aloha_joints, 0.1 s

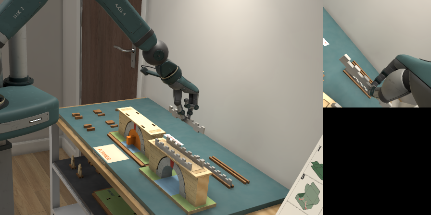R joints -62 31 106 4 -17, 333 527 222, 17 -4 -98, 25 97 0, 0, tips 15 38 124, 16 55 126, 7 44 67. Torso joints 731. Base. Camera 1192 -479 732, -65 68 -35, 70 71 7
[-1.088, 0.545, 1.850, 0.077, -0.290, 0.00, 0.015, 0.038, 0.124, 0.016, 0.055, 0.126, 0.007, 0.044, 0.067, 0.731, 0.000, 0.000, 0.000]

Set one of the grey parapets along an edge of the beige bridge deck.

[-1.090, 0.543, 1.852, 0.076, -0.289, 0.00, 0.016, 0.044, 0.123, 0.017, 0.049, 0.124, 0.007, 0.044, 0.067, 0.731, -0.031, 0.000, 0.000]
